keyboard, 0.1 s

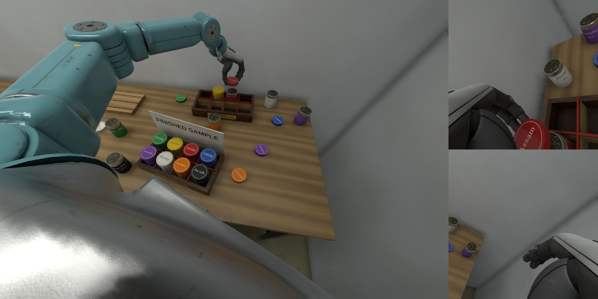R 317 54 185, 0 100 0, 52 0 85, 96, tips 15 -12 123, 21 106 124, 4 106 125. L 34 372 597, -2 100 3, -81 0 -59, 48, tips 16 -16 124, 21 -79 125, 4 -79 125. Base. Head 31 57. Camera 508, 0 84 55, 100 0 0

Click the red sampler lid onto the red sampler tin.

L> f1 x15
